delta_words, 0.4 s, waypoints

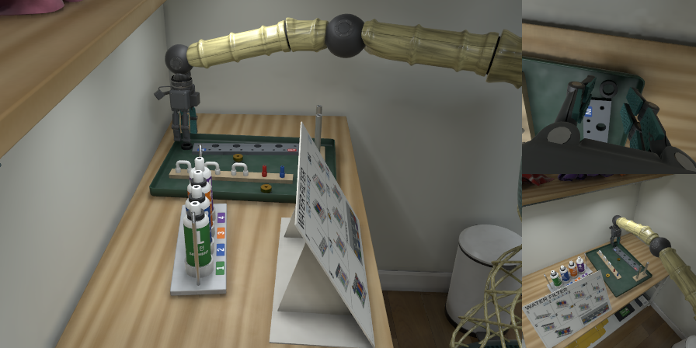R -237 700 1558, 0 100 0, 23 0 97, 54. Base. Camera 1557, 0 48 88, 100 0 0

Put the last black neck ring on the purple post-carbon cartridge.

R right 1 down 33 B500500500
